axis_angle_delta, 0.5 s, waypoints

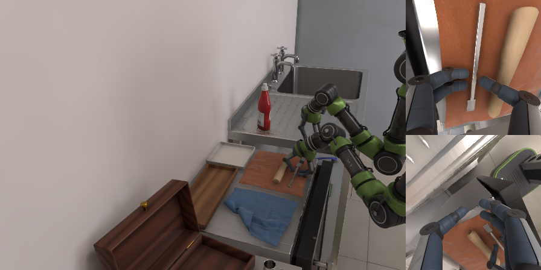R 402 -357 75, -3 1 -100, -80 60 3, 22, tips 0 -20 146, 12 19 147, -12 19 147. L 445 -174 7, 24 -3 -97, 96 -15 24, 16, tips 0 17 130, 12 -16 131, -12 -16 131. Base. Camera 413 1146 856, 27 -85 -46, -96 -28 -5

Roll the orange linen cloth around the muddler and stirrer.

right position: -0.7 4.2 -1.0; rotation: 0.00 -0.09 1.00 9.8; gripper: 2.2; thumb: 0.0 0.0 0.0; index: 0.0 0.0 0.1; middle: 0.0 0.0 0.1
left position: -0.7 4.0 3.6; rotation: 0.10 0.99 0.00 5.1; gripper: 1.6; thumb: 0.0 0.0 0.0; index: 0.0 0.0 0.0; middle: 0.0 0.0 0.0
base: 0.0 0.1 0.0
